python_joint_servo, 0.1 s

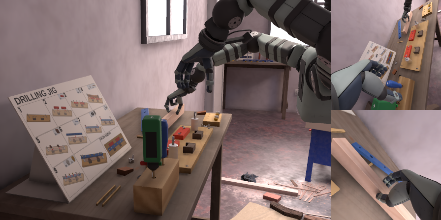R joints 111 43 49 84 36 8 -48, 629 -293 57, 3 0 -100, 100 0 3, 20, tips 13 23 104, 20 56 105, 5 56 105, -8 34 49. L joints 167 73 51 115 76 -26 -74, 411 320 286, 0 0 -100, -86 51 0, 66, tips 13 0 105, 17 -79 105, 3 -79 105, -11 -79 102. Torso joints 712. Base. Camera 251 1181 432, 26 -94 -23, -96 -27 0
right.servo_j([1.944, 0.751, 0.852, 1.470, 0.624, 0.143, -0.832])
right.gripper.move(0.020)
right.move_thumb(0.013, 0.023, 0.104)
right.move_index(0.020, 0.056, 0.105)
right.move_middle(0.005, 0.056, 0.105)
right.move_ring(-0.008, 0.034, 0.049)
left.servo_j([2.914, 1.280, 0.889, 2.002, 1.332, -0.446, -1.294])
left.gripper.move(0.066)
left.move_thumb(0.013, 0.000, 0.105)
left.move_index(0.017, -0.079, 0.105)
left.move_middle(0.003, -0.079, 0.105)
left.move_ring(-0.011, -0.079, 0.102)
torso.move(0.712)
base.move(0.000, 0.000, 0.000)

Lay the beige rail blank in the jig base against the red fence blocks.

right.servo_j([1.975, 0.649, 0.884, 1.420, 0.696, 0.105, -0.765])
right.gripper.move(0.005)
right.move_thumb(0.016, 0.051, 0.092)
right.move_index(0.018, 0.041, 0.100)
right.move_middle(0.005, 0.042, 0.099)
right.move_ring(-0.008, 0.034, 0.048)
left.servo_j([2.914, 1.281, 0.888, 2.003, 1.332, -0.446, -1.295])
left.move_thumb(0.013, 0.000, 0.104)
